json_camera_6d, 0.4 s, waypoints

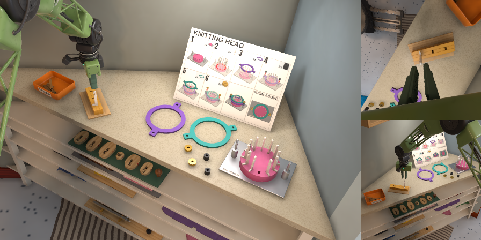R -327 -124 1366, -5 71 70, -39 -66 65, 14. Camera 1004, 5 -71 -70
{"arm": {"position": [-0.327, -0.124, 1.366], "rotation": [-0.920, 0.241, -0.310, -0.390, -0.657, 0.646], "gripper": 0.014}}

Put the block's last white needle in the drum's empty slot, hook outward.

{"arm": {"position": [-0.330, -0.087, 1.402], "rotation": [-0.919, 0.241, -0.311, -0.390, -0.656, 0.646], "gripper": 0.014}}
